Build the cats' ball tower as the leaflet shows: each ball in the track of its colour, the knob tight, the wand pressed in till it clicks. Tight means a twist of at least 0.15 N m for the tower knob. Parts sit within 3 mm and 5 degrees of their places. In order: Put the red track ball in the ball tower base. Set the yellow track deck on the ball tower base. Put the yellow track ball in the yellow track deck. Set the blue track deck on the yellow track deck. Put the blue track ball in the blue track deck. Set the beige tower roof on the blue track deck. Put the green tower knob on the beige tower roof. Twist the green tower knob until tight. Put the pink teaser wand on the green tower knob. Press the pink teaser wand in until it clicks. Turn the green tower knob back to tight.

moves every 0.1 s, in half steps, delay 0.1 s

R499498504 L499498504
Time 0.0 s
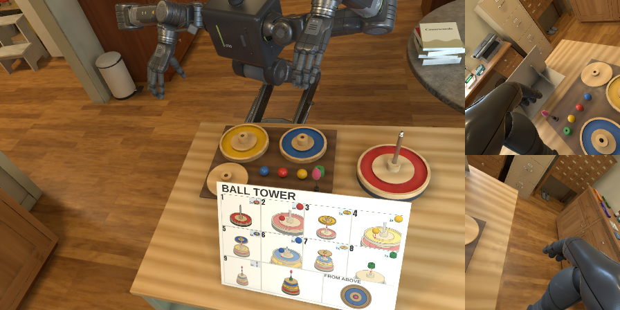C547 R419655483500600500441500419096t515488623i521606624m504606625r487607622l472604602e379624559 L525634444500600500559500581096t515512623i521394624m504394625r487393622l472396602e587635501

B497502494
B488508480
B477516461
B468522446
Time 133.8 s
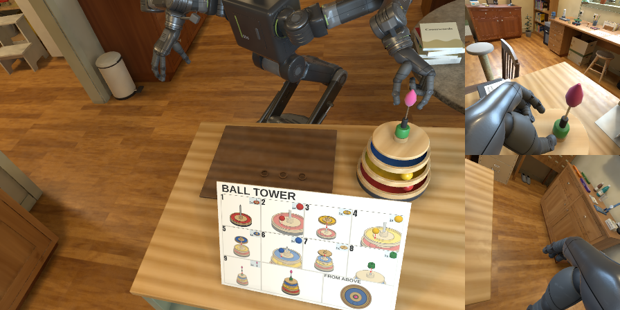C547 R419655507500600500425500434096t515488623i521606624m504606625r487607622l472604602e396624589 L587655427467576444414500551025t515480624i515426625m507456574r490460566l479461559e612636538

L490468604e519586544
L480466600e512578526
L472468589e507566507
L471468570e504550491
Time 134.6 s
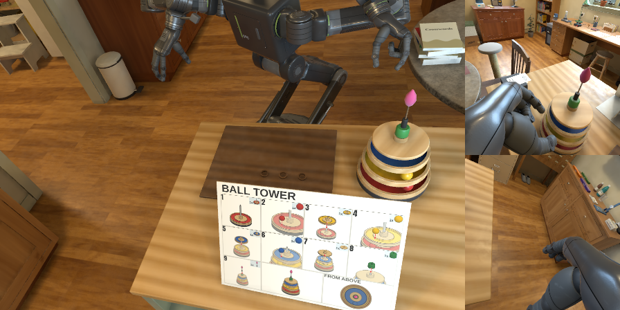C547 R419654507500600500425500434096t515488623i521606624m504606625r487607622l472604602e396624589 L581646453467576445414500551025t515481624i515426625m507456574r490460566l478461559e615657542

hold
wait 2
Lt500504501i500494502m499500506
Lt500514501i503484502m498496523
Lt500524500i504477500m498472543
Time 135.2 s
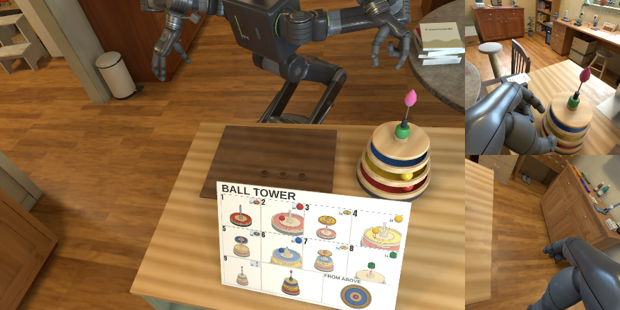C547 R419655507500600500425500434096t515488623i521606624m504606625r487607622l472604602e396624589 L581646453467577445414500551030t515483625i515421627m506457578r490460566l478461559e615657541

Lt500526498i504479498m501449543
Li503486497m502444524
Li504493498m501469505
Lm500485499
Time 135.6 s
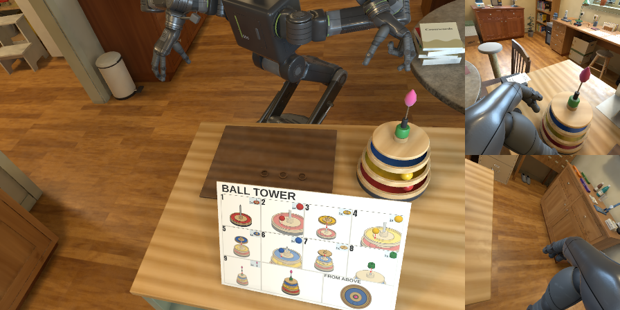C547 R419655507500600500425500434096t515488623i521606624m504606625r487607622l472604602e396624589 L581646453467577445414500551096t515511623i521397625m506402626r490460566l478461559e615657541

hold
Lm500496500
L498500498t500493501i501501500m500504500
L503506484500500498500t500487501i501507500m500511500
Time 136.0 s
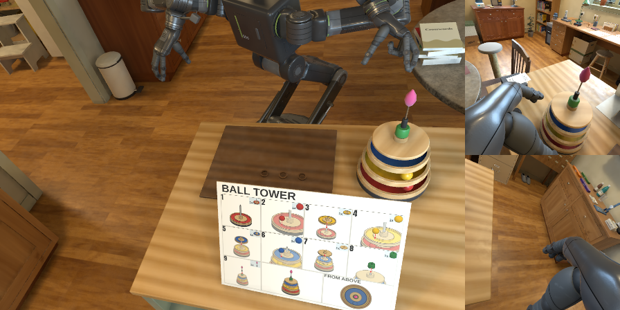C547 R419655507500600500425500434096t515488623i521606624m504606625r487607622l472604602e396624589 L581646453467577445414500551096t515511623i523398625m506394625r490460566l478461559e615657541

L506516468503500496500t500485501i501509500m500512500
L511524451507500495500t500488500i500507499m500512500
L514530442509500494500t500488500i500508499m500512500
L515532436511500494500t500488500i500510500m500512500
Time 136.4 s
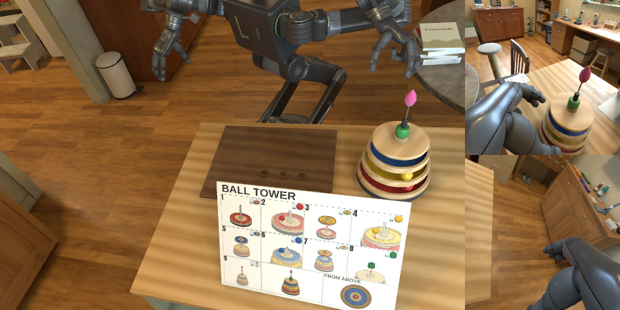C547 R419655507500600500425500434096t515488623i521606624m504606625r487607622l472604602e396624589 L583650446468579448414500552070t515494624i524409626m506409625r490460566l478461559e615655537

L515534436512500492500t500494500i500511500m500511500
L515534436512500492500t500497500i500505500m500505500
L515532438512500492500t500498500i500505500m500503500
L509532437509498494500i500502500m500502500
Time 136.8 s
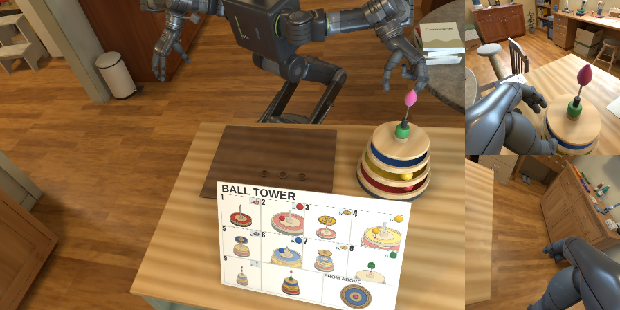C547 R419655507500600500425500434096t515488623i521606624m504606625r487607622l472604602e396624589 L586657433472585455415500552051t515486625i524419626m506421625r490460566l478461559e613652528

L503532440509498494500t501489498i499506499m500507498r500500498l500500498
L495526448507500493500t500498500i500502500m500501500r500500499l501500500
L492518462507500495500t500502500r500500501
L493508483r500500501l500500501
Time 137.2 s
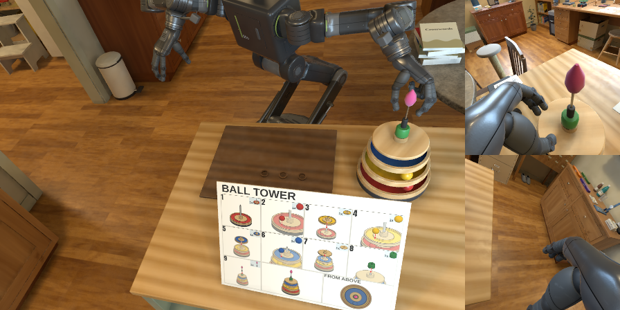C547 R419655507500600500425500434096t515488623i521606624m504606625r487607622l472604602e396624589 L587664421476589460415500552041t515480624i523424625m506425625r490460565l479461559e610650519

L497502495
hold
hold
hold
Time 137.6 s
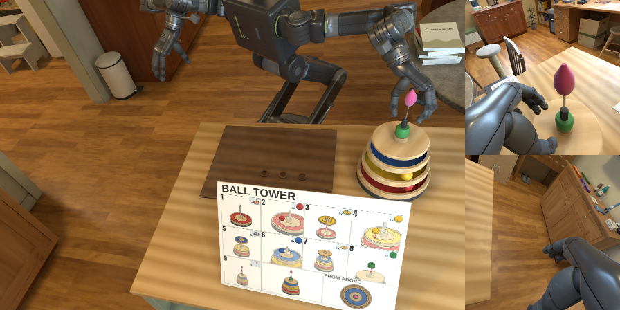C547 R419655507500600500425500434096t515488623i521606624m504606625r487607622l472604602e396624589 L586665420476589461414500552046t515484624i524423626m506423625r490460566l478461559e610650518

hold
L493502493t500499500i500501500
L487508483t500494500i500503500m500503500r500500499
L482514476t500498500i500501500m500501500r499500500
L482516475m500501500r500500501
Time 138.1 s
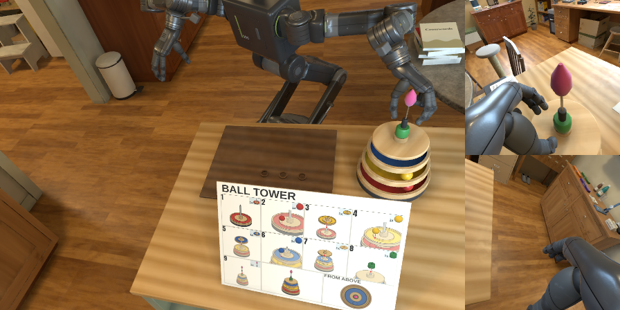C547 R419655507500600500425500434096t515488623i521606624m504606625r487607622l472604602e396624589 L585666418476589461414500552041t515481624i524425626m506425625r490460566l478461559e609650515

L484516477r500500501
L485514479
L490508488
hold
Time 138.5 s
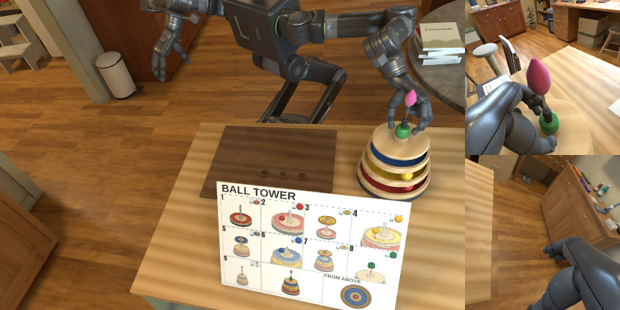C547 R419655507500600500425500434096t515488623i521606624m504606625r487607622l472604602e396624589 L582670413476589461414500552042t515482624i524424626m506425625r490460566l478461559e607650512

hold
Lt500498500i500503500m500503500
Lt500495500i500506500m500505500
Li500506500m500505500
Lt500496500i500506500m500505500
